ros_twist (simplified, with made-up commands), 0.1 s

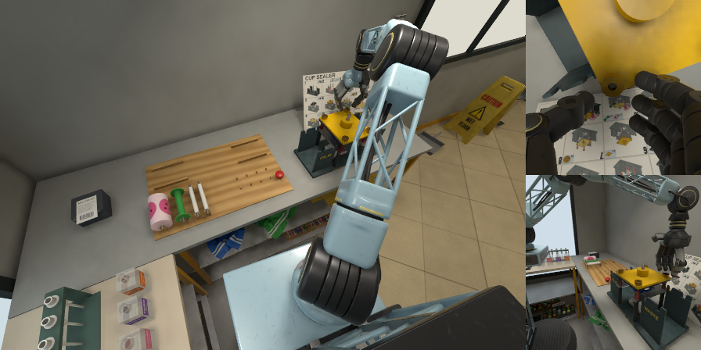R 751 -519 237, 0 0 -100, 35 93 0, 44, tips 0 -35 176, 30 33 178, 0 33 178, -30 32 178. Base. Head -19 53. Camera 10 179 888, 57 -20 -80, -33 -94 0

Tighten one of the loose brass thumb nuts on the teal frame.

twist: {linear: {x: -0.013, y: -0.006, z: -0.053}, angular: {x: 0.00, y: 0.00, z: 0.00}}
gripper: {position: 0.029}
thumb: {thumb_x: 0.000, thumb_y: 0.111, thumb_z: -0.020}
index: {index_x: 0.000, index_y: -0.066, index_z: -0.010}
middle: {middle_x: 0.000, middle_y: -0.060, middle_z: -0.010}
ring: {ring_x: 0.000, ring_y: -0.066, ring_z: -0.010}
cmd_vel: {linear: {x: 0.000, y: 0.000}, angular: {z: 0.00}}
head: {pan: 0.00, tilt: 0.00}
